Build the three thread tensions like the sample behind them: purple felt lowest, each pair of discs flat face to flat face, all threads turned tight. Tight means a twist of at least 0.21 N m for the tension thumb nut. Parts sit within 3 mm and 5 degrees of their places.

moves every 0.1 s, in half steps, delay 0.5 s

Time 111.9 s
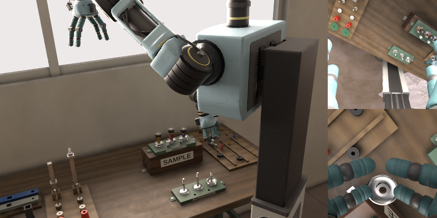C522 R547666548533594492476501403009t519486607i519511605m481520609r481480609e603600571 L431546528500600500559500580112t519566631i519434631m481434631r481566631e467511463

R445518387499472502500
R456518414499482502500e438524438
R470518440
R484514466
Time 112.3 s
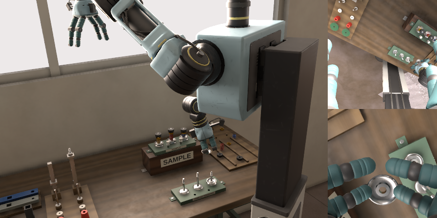C522 R539667527534594500499501400009t519486607i519511605m481520609r481480609e591610562 L431546528500600500559500580112t519566631i519434631m481434631r481566631e467511463

hold
hold
hold
hold
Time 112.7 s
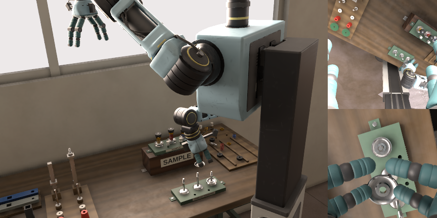C522 R531670511534594505514501401009t519486607i519511605m481520609r481480609e577617551 L431546527500600500559500580112t519566631i519434631m481434631r481566631e467511463

hold
hold
R502500501
hold
hold
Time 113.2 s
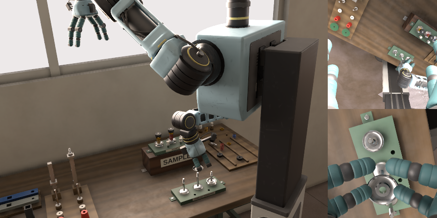C522 R529671508533594505514500401009t519486607i519511605m481520609r481480609e574618548 L431546527500600500559500580112t519566631i519434631m481434631r481566631e467511463

R501512503
R501522503499500502500
R501528503
R502530501
R503538499
R501548498
R501562498
R501568498
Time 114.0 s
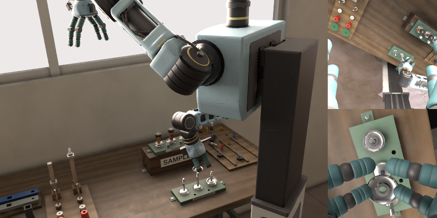C522 R529673508533594505514500401009t519486607i519511605m481520609r481480609e574618548 L431546527500600500559500580112t519566631i519434631m481434631r481566631e467511463

R502566501
R502552501t500499500i500501501
R502532501t500497501i500504502m500495497r500505497
Rt500492503i500510504m500501500r500499500
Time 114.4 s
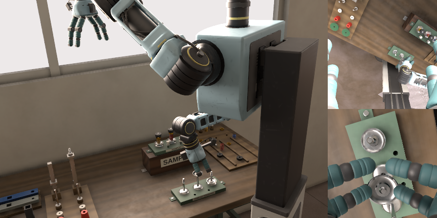C522 R529678508533594505514500401009t519486607i519511605m481520609r481480609e575618547 L431546527500600500559500580112t519566631i519434631m481434631r481566631e467511463

R503506499t500489503i500514504m500505501r500494501
Rm500506501r500493501
Rt500495501
R501500498
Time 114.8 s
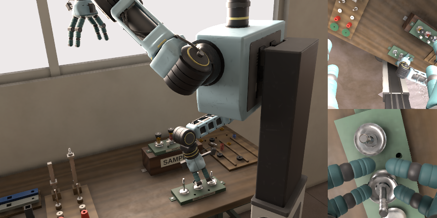C522 R529688508533594505514500401009t519486607i519511605m481520609r481480609e574618546 L431546527500600500559500580112t519566631i519434631m481434631r481566631e467511463

Rm500501500r500499500
hold
hold
R501482498
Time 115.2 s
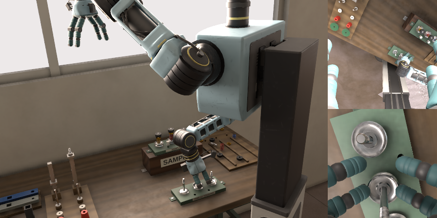C522 R529690508532594505514500401030t519476610i519522609m481524610r481477610e574618545 L431546527500600500559500580112t519566631i519434631m481434631r481566631e467511463

R503464499
R508442505
R518430517501504498500
R542428537499522494500
R566436560497544491500
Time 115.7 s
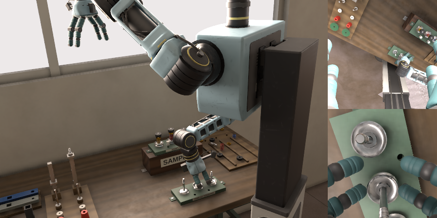C522 R529691508532595505514500401035t519474610i519525610m481526610r481474610e574618545 L431546527500600500559500580112t519566631i519434631m481434631r481566631e467511463

R581452577493566486500
R584466587491580485500
R579478588489588483500
R570484587487592484500
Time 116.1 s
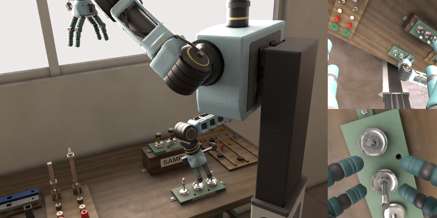C522 R531682509532595504513500401035t519474610i519525610m481526610r481474610e575618548 L431546527500600500559500580112t519566631i519434631m481434631r481566631e467511463

R558490586485592486500
R551492586484592487500e593446526
R541494587482592491500e586446518
R535494588483592493500
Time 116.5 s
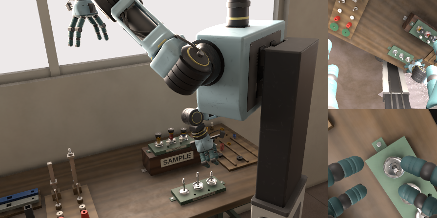C522 R542675520537592488480496402035t519474610i519525610m481526610r481474610e589614555 L431546528500600500559500580112t519566631i519434631m481434631r481566631e467511463

R526494591482592495500
R519494594482592498500
R512496599482592502500
R507498603482592505500
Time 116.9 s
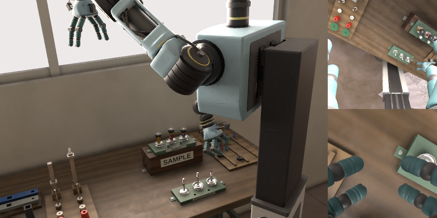C522 R551673533532587463435492424035t519474610i519525610m481526610r481474610e606607561 L431546528500600500559500580112t519566631i519434631m481434631r481566631e467511463

R502498609481592507500
R499500614483592508500
R494504623483592511500
R490510628487590513500
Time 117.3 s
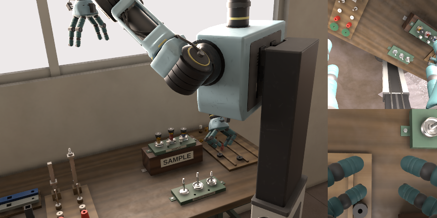C522 R555672547510582443407488466035t519474610i519525610m481526610r481474610e617598563 L431546528500600500559500580112t519566631i519434631m481434631r481566631e467511463

R489522627490582512500
R486532615492570512500
R488538583495550508500
R490538551
